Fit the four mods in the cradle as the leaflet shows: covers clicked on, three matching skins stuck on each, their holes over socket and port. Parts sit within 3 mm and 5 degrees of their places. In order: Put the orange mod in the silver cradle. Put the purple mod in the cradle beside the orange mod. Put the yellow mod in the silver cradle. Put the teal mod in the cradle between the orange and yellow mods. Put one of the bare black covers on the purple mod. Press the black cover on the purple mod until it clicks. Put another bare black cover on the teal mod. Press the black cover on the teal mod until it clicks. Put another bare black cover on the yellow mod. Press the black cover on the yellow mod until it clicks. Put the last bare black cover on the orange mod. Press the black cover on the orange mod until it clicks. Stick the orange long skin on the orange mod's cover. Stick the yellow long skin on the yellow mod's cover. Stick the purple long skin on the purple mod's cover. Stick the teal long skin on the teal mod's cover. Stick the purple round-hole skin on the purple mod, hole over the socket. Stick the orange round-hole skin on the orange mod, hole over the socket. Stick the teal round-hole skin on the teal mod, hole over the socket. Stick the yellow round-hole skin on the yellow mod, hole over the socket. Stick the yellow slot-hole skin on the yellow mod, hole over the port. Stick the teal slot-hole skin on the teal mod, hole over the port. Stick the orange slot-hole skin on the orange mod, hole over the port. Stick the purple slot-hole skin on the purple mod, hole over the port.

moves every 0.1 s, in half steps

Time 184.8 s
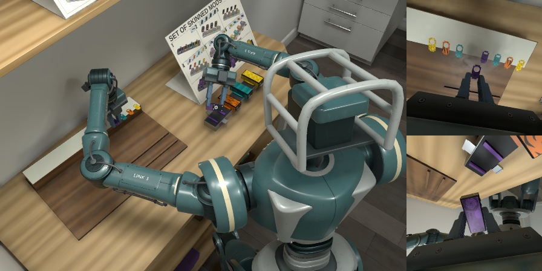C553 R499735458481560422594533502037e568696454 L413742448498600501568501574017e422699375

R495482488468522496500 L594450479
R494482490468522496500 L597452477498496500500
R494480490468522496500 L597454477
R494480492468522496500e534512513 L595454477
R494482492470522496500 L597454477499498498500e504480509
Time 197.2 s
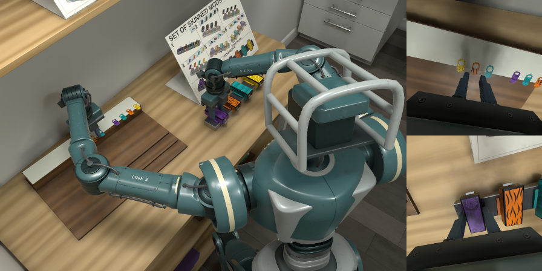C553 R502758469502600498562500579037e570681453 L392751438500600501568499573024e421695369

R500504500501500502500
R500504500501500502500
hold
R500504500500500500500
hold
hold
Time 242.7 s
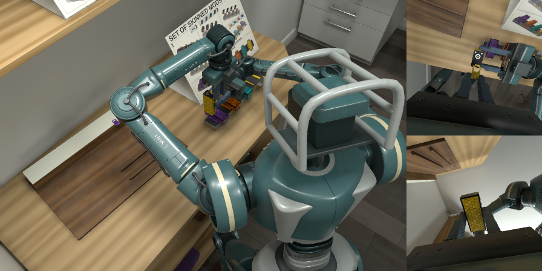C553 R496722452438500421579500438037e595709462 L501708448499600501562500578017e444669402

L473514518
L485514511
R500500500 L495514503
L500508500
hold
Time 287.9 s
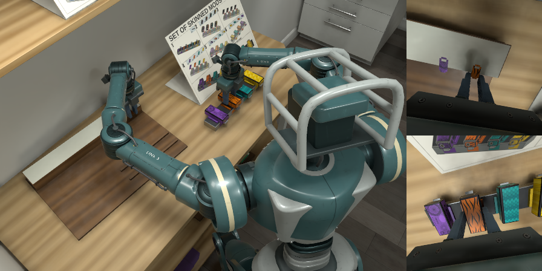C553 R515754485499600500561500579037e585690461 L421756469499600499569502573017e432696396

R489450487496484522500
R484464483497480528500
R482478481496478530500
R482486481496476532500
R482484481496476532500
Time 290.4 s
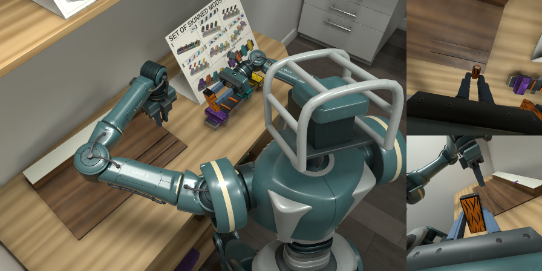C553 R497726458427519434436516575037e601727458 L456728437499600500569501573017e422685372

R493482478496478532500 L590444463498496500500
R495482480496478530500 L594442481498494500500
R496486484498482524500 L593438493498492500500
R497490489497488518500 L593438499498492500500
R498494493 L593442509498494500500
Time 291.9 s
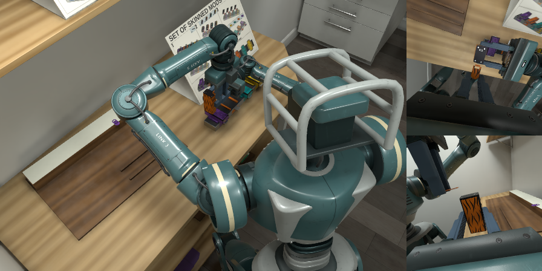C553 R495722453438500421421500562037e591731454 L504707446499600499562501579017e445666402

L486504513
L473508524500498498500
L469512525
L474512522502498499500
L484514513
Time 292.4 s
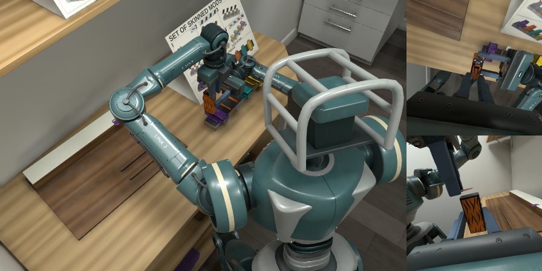C553 R495722453438500421421500562037e591731454 L498709451500600500561500579017e443669402

L495514505
L500510500
hold
hold
L500500500498500500507
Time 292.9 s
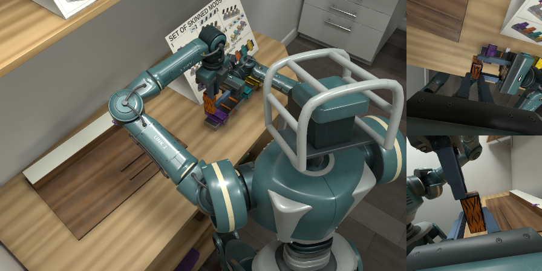C553 R495722453438500421421500562037e591731454 L497711451500600500561500579017e443670402

hold
hold
R500498498
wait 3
L498496501
L493490504
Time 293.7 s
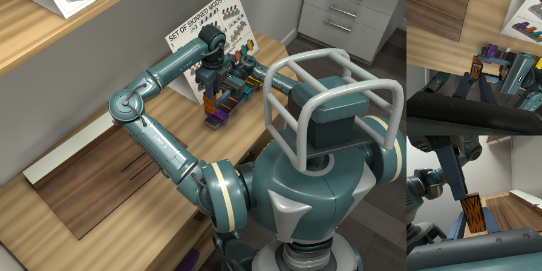C553 R496722453438500421421500562037e591731454 L497711452500600499561500579024e443670402

L490492508
L487496509
L490500506
hold
hold
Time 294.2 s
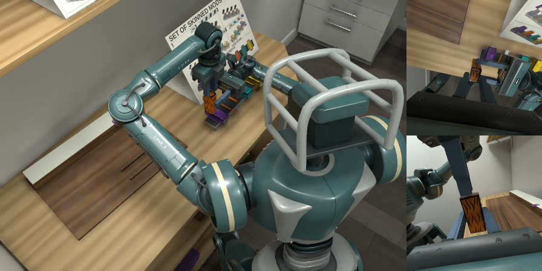C553 R496722453438500421421500562037e591731454 L495710453500600499561500579024e443670401

L500500500502500500497
hold
L500500500500500500497
hold
L500500500500500500497
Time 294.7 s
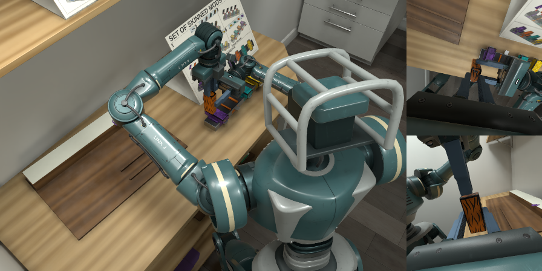C553 R496722453438500421421500562037e591731454 L495710453500600500561500579015e443670401

hold
L500500500500500500497
hold
L500500500500500500497
hold
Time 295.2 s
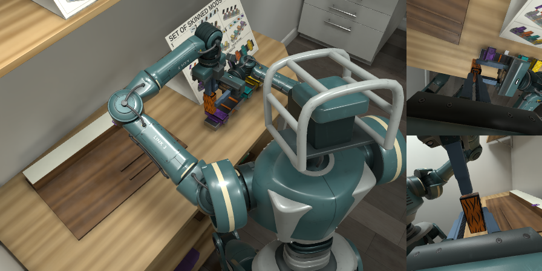C553 R496722453438500421421500562037e591731454 L495710453500600500561500579008e442670401

L500500500500500500497
hold
hold
L500506500
L502514500
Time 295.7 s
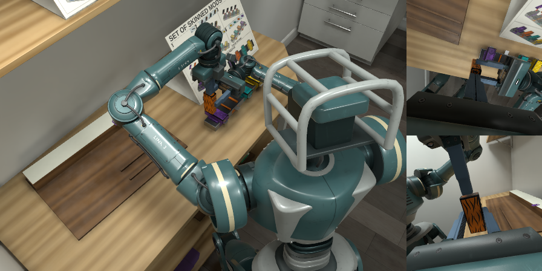C553 R496722453438500421421500562037e591731454 L495710453500600500561500579000e442670401

L500516500
L500514500
L500512500
hold
L500510500
hold
L500508500
L500494500
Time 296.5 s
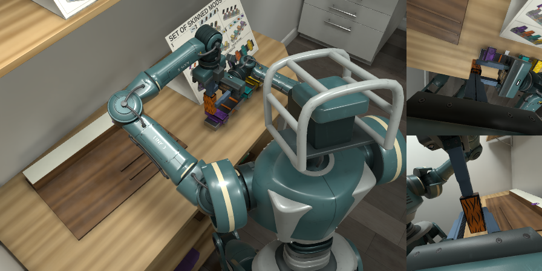C553 R496723453438501421421500562037e591731454 L495711453500600500561499579000e442671401

L497480497
L479482484
L456490472500500500524
L428502465
R500504502 L413510467500502500500
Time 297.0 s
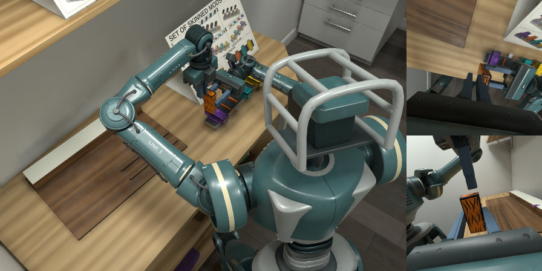C553 R496722453438500421421500562037e591731454 L486709448500600500561500579014e436671395

R500506506500506492500 L407524484
R503510511502510484500 L404538502500504500500
R506514516504516478500 L405546515e473528462
R505516520503520472500 L407548517500504500500
R507518520504522470500 L409546518
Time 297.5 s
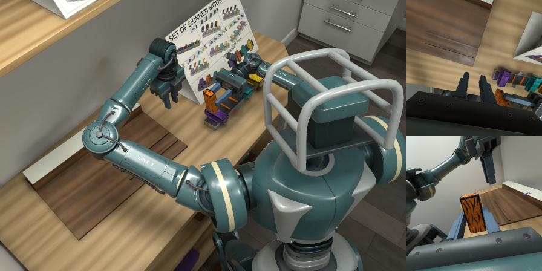C553 R496725456431512429430511570037e597729456 L460719448501600500563500577024e427680383

R507516522504522470500 L407548517501504502500
R507516522504522470500 L406546519501504502500
R507518520504522470500 L406546519502504500500
R509518521504522470500 L406548519500504500500
R509518523504520470500 L407548517500504500500
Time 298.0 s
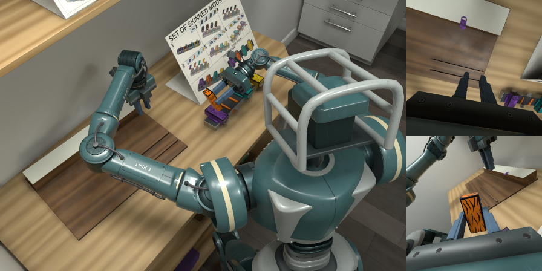C553 R498729461424534445451525583037e606722460 L435732453501600500566500575024e424686379

R511516523504520470500 L406546519502504500500
R511516521504522468500 L408548520
R511516521506522469500 L419552518501504502500
R511516521506522470500 L430556515
R513518522504522470500 L454552511
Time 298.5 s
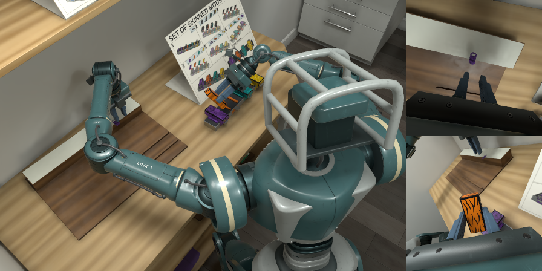C553 R501734467428558462477532592037e610712462 L412745457500600500568500573024e425692383

R513516520504522470500 L478544507e503512511
R513516520504522470500 L493524502e501502504
R513516522504522470500
R513514520504520468500 L502500500
R513514520504520468500
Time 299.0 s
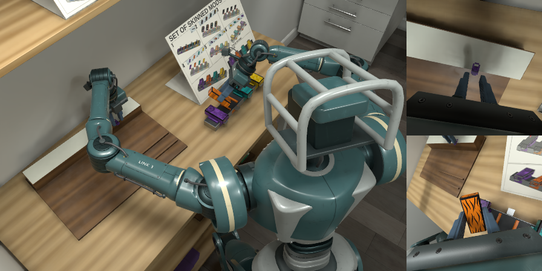C553 R505738473441577477505532595037e608701464 L409751457500600500569500573024e426693384

R513514520504522470500
R515516520504522470500
R515514520504522470500
R515514520504522468500
R516512519504522468500
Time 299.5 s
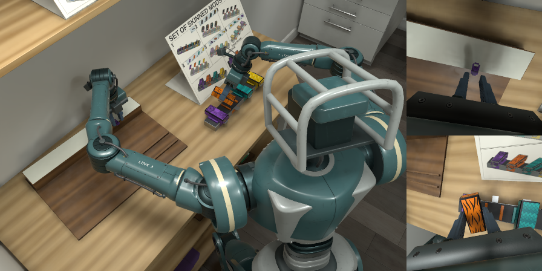C553 R509743478462592490532524592037e601692463 L409751457500600500568500573024e426693384

R516512519504522470500
R516512519504522470500
R516514519504520470500
R516516519506520470500
R516520517505520472500
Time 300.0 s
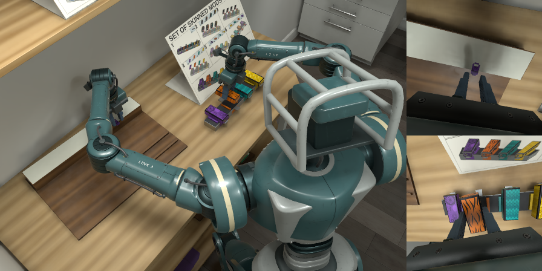C553 R513746483488599498555508583037e590688461 L409751457500600500568500573024e426693384

R512528511504516478500
R506532508502510486500
R503524503
hold
L500498500
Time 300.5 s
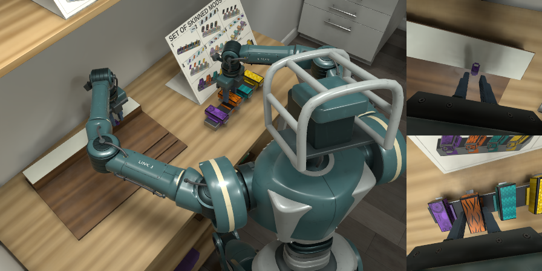C553 R515752485499600500562500579037e585689460 L409751457500600500568500573024e426693384

hold
R500498500
hold
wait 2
R500508498497500495500
R500516498494500492500
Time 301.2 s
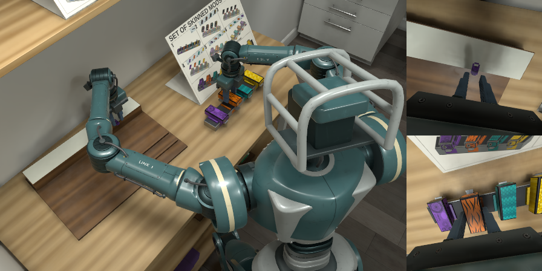C553 R515753485501600498562500579037e584689460 L409751457500600500568500573024e426693384

R499520498496500493500
R500518498497500495500
R500516498
R500514500
R498508501
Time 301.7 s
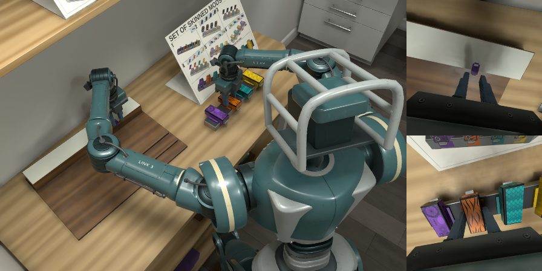C553 R515758485504600496562500579037e581692459 L409751457500600500568500573024e426693384

R495502503
R498502501501500502500
hold
R500502500501500502500
R500502500503500503500
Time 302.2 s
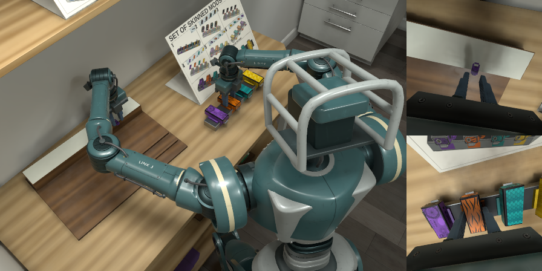C553 R514758485502600498562500579037e582692460 L409751457500600500568500573024e426693384

R500502500503500505500
R502502500
R502502500501500502500
hold
hold
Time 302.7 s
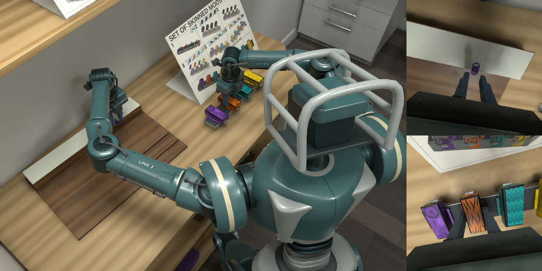C553 R515758485500600500562500579037e584692460 L409751457500600500568500573024e426693384

hold
R500502500498500500513
hold
hold
hold
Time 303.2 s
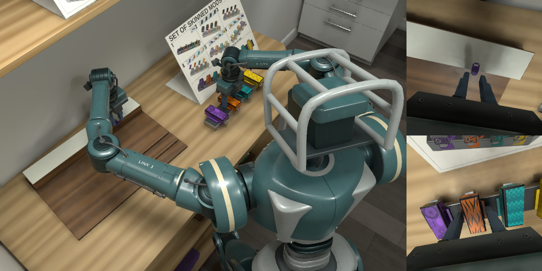C553 R515759485500600499562501579050e584692460 L409751457500600500568500573024e426693384

R498496500
R500480500
R497460495
R483452479502500500500
R468458457
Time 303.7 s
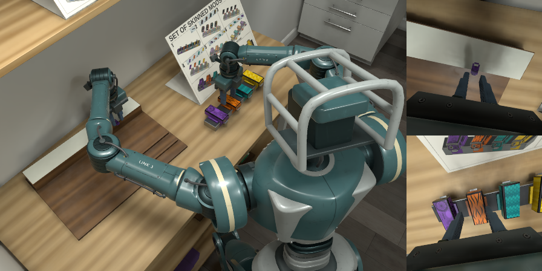C553 R512751482500600500562500579050e584689460 L409751457500600500568500573024e426693384

R453476441e469476486
R450496436502500500500
R460512446
R475520467
R487516484
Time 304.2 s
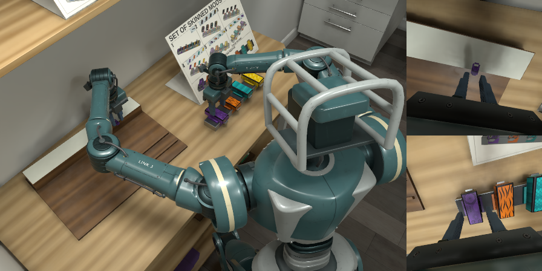C553 R502751469500600501562500579050e576686457 L409751457500600500568500573024e426693384

hold
hold
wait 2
R500514502 L500510500
R499528504498500500500 L500520498498500501500
R497532503 L500522498
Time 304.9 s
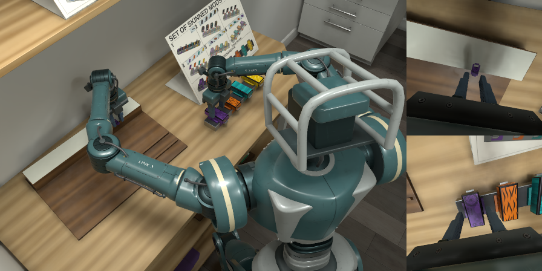C553 R502755469500600500562500579050e575689457 L409753457499600500568501573024e426694384

R500526502 L500518500
R500516498
hold
L500500500
R500500500500500500460 L500500500500500500497
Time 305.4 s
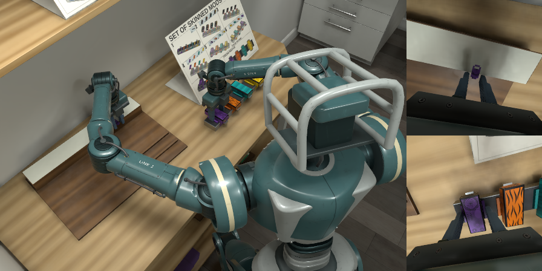C553 R502758469500600500562500579050e575691457 L409756457499600499568501573024e426695385

R500500500500500500460
R500500500500500500460 L500500500500500500497
hold
L500500500500500500497
R500498500500500500460
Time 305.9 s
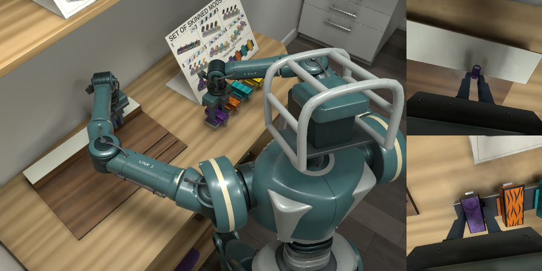C553 R502758469500600500562500579038e575691457 L409756457499600499568501573017e426695385

R500500500500500500490 L500500500500500500497
R500500500500500500490
R500500500500500500490
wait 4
R500476500
R500452500500500502500
R497444497499492512500
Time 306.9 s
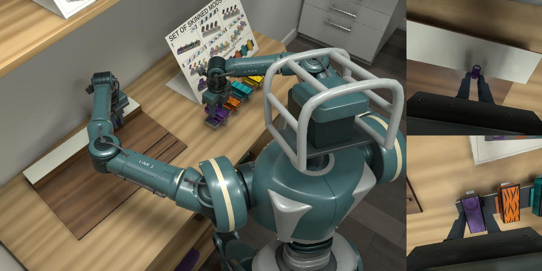C553 R502753469499600500562501579037e575688457 L409756457499600499568501573017e426695385

R493452494498484522500
R491466494497480528500
R489478493496478530500
R492486492496478532500
R492486490496478532500
